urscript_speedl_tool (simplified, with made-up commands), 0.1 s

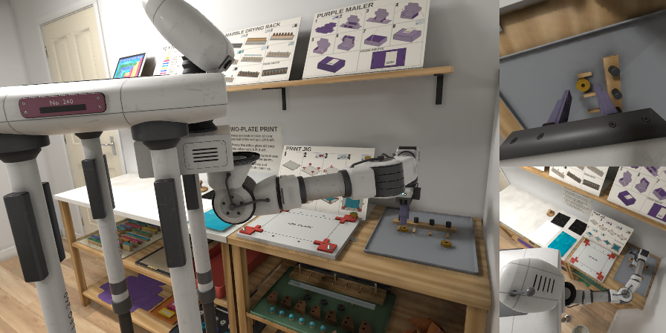R 513 469 1025, 0 100 0, 55 0 83, 44. Base. Camera 1326, -2 23 97, 100 7 0

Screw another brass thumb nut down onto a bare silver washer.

speedl(in_tool([-0.001, 0.000, 0.060, 0.00, 0.00, 0.00]), a=5)
rq_move(154)
set_base([0.000, 0.000, 0.00])
